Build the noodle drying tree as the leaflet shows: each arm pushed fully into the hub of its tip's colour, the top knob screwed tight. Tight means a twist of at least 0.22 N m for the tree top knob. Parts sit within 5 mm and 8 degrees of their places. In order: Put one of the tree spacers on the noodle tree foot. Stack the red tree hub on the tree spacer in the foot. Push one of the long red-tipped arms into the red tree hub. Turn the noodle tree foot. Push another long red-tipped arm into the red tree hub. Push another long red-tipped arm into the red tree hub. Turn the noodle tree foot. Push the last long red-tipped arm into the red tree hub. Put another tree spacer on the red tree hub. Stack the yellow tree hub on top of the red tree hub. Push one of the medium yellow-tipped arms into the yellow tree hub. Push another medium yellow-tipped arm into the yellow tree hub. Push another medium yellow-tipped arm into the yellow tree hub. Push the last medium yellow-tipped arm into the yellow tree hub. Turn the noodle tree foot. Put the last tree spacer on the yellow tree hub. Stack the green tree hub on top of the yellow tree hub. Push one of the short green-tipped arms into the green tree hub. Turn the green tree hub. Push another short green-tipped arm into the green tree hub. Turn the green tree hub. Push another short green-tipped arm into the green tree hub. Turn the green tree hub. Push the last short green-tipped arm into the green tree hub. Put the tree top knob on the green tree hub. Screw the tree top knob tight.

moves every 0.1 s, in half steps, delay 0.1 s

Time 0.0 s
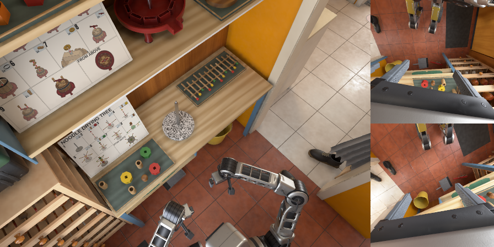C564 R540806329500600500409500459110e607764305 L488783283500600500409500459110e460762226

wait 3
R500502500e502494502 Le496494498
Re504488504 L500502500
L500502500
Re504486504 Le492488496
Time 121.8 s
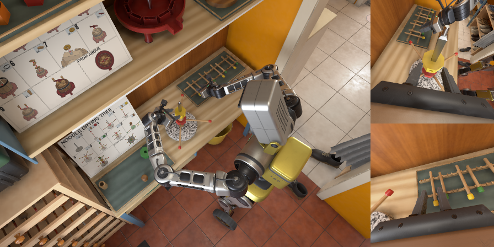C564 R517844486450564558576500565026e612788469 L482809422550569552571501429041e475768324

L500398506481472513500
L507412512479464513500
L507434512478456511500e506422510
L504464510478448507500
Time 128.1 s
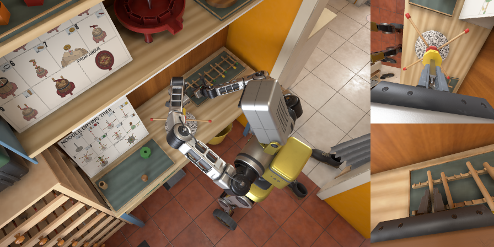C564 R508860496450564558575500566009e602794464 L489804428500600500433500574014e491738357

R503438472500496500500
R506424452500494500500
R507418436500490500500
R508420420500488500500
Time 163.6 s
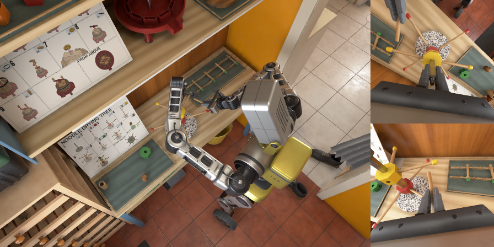C564 R521822441433564537549500587009e611786470 L489804428500600500457500410014e487750356

R483494397500492500500
R476496421500494500500
R468498455498496500500
R465498482
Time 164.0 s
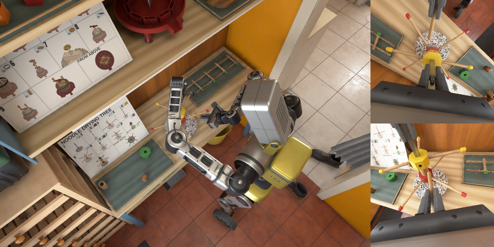C564 R517820419431564534544500590009e592793462 L489804428500600500457500410014e487750356

R472498499500498500500
R482498505
R490500506
R496500504
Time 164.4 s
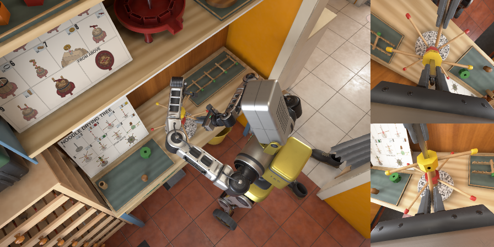C564 R511820417431564533543500590009e587793460 L489804428500600500457500410014e487750356

R498500502
hold
hold
hold
hold
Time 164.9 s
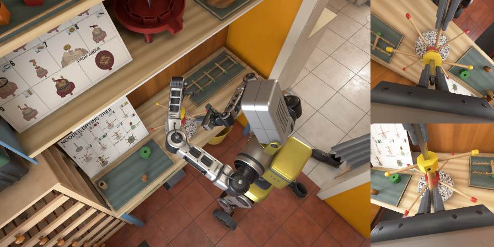C564 R510820417431564533543500590009e587793460 L489804428500600500457500410014e487750356

R500500502
R496502504
R492502508
R490500506
R490500506
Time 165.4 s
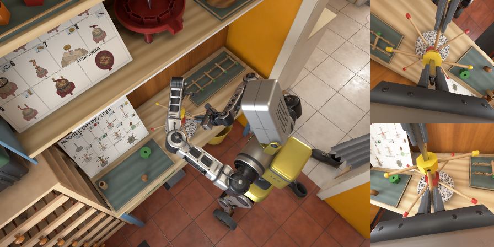C564 R509820418431564533543500590009e587793460 L489804428500600500457500410014e487750356

R490500504
R490500504
R490500504
R490500506
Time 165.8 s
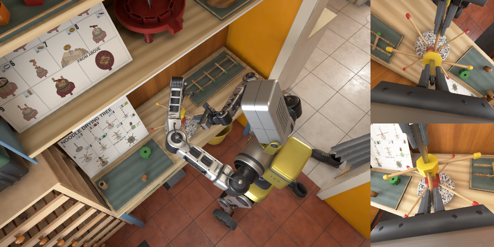C564 R507821419431564533543500590009e587792460 L489804428500600500457500410014e487750356

R490498506
R490498506
R490500504
R490500504
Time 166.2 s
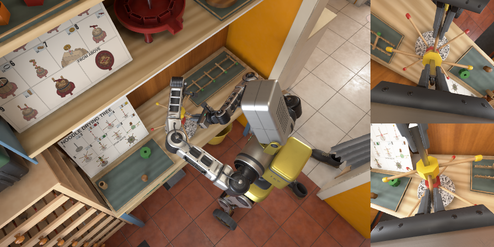C564 R505820421431564533543500590009e586792460 L489804428500600500457500410014e487750356

R492500504
hold
hold
R496500502500500500517
hold
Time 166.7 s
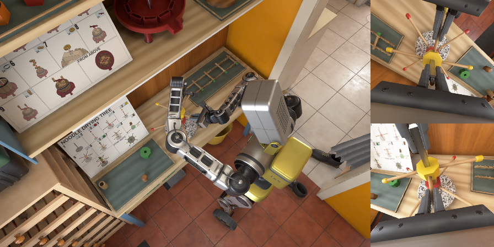C564 R504821421431564533543500590009e586792460 L489804428500600500457500410014e487750356

hold
hold
R504494500
R508484498
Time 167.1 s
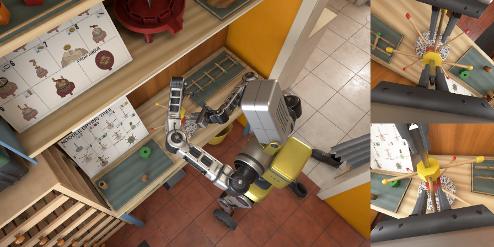C564 R504820421431564533543500590026e586791460 L489804428500600500457500410014e487750356

R512468501500502500500
R519452511500504500500
R526446535500506500500
R529450563500510500500
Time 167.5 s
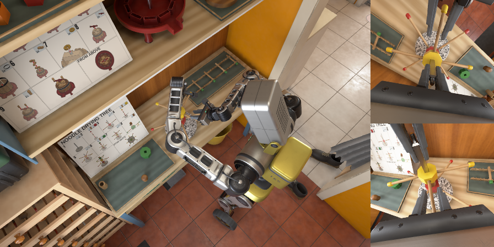C564 R507812423431564534544500590026e586789461 L489804428500600500457500410014e487750356

R530464589500516500500 L502502502
R531484607500518500500 L502496502
R529506617500520500500 L502488500
R530524621500520500500 L502480500
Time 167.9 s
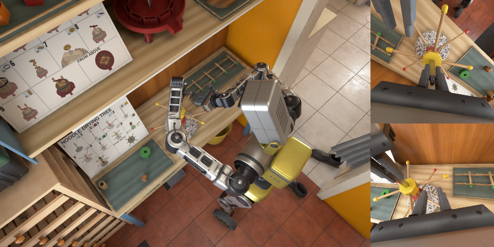C564 R513806443436564542555500584026e598783468 L489804428500600500457500410014e488750356

R531538615500520500500 L502472500500504502500
R531546611502520500500 L502464500500508500500
R529556603502518502500 L502460500502516500500
R529568597500516502500 L504466500502528502500
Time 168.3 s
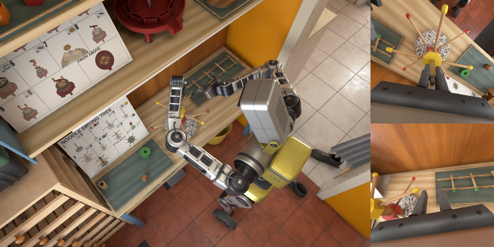C564 R519817471444564552568500574026e617782471 L489801428500600499451499413014e488749356

R526574587500514500500 L502476500502540502500
R523574575500512500500 L500482498500544500500
R519562555500510500500 L500488498500538500500
R512542535502508500500 L502492498500526500500
